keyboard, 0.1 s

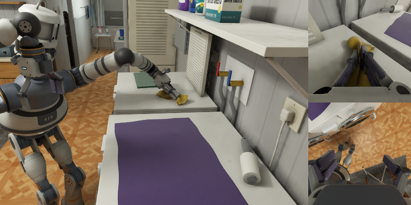R -346 313 631, 0 100 0, -32 0 -95, 120. L 137 493 1104, 66 49 -57, -61 -9 -78, 7. Camera 1375, 1 44 90, 100 -3 0

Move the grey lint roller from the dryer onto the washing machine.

L> z40
